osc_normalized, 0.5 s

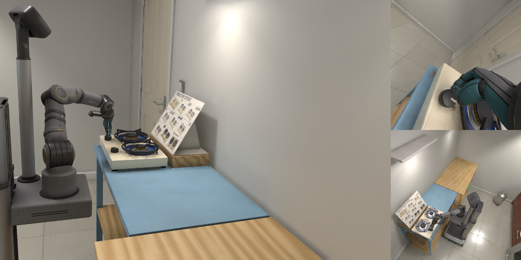R 313 477 97, 1 -2 -100, 34 94 -1, 0, tips 17 49 93, 17 52 104, 4 55 104. Base. Camera 44 -1400 605, 37 90 -24, 93 -37 7

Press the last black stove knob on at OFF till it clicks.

[0.000, -0.002, 0.003, -0.003, 0.006, 0.005, 1.00, -0.012, -0.042, 0.038, -0.003, 0.023, 0.015, -0.001, 0.015, 0.007, 0.000, 0.000, 0.000]
